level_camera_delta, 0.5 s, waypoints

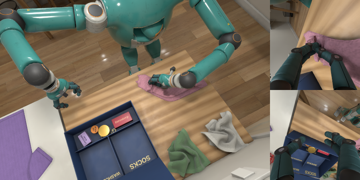R -349 663 244, 0 100 1, 57 -1 82, 52, tips 0 -35 145, 12 34 147, -12 34 147. L 17 821 383, -63 71 32, 62 71 -33, 0, tips 0 6 145, 12 3 144, -12 -4 148. Base. Camera 852, -9 92 38, 100 9 0

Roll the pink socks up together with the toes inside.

R500500500t500500500i500500500m500500500 L500496500499500497519t500513501i500481502m500486499
